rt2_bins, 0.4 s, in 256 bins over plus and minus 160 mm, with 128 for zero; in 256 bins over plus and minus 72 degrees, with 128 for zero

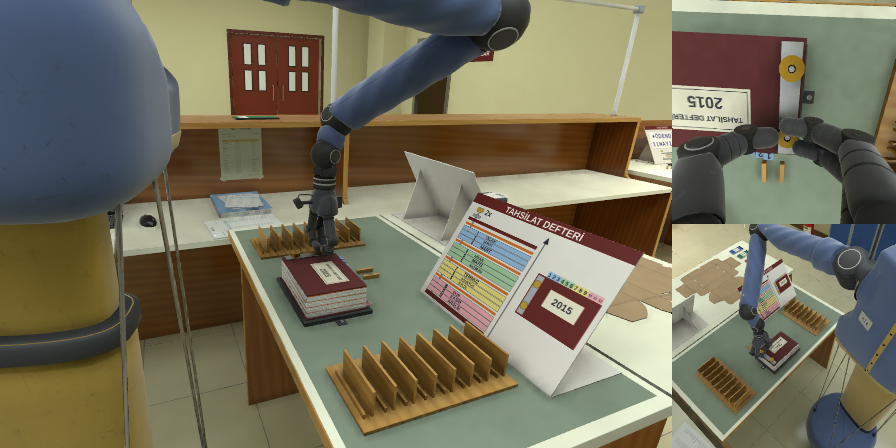R 387 -483 886, -3 2 -100, 97 25 -3, 7, tips 0 -17 157, 15 4 156, -15 22 162. Base. Camera -664 -378 1333, 94 -12 -33, -12 -99 3

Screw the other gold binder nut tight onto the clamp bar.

0 128 128 147 128 128 128 219 128 121 128 128 136 128 128 136 129 128 128 128
